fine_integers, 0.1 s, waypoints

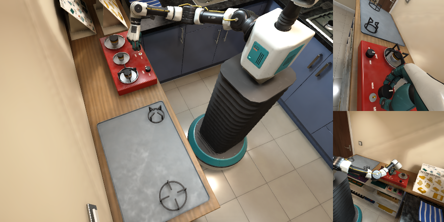R 413 -601 1045, 0 1 -100, 72 70 0, 25, tips 16 26 124, 24 66 125, 6 66 125, -10 43 56, -22 42 51. Base. Camera 786 341 1975, -26 -41 -87, -84 53 0
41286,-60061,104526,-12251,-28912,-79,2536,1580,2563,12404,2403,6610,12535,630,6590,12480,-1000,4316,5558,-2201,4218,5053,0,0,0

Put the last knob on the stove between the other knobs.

40431,-60017,102531,-10877,-29437,-116,1120,1742,4258,11923,2235,5523,12237,601,5934,12233,-1012,4342,5550,-2130,4131,5098,-54,-41,-10
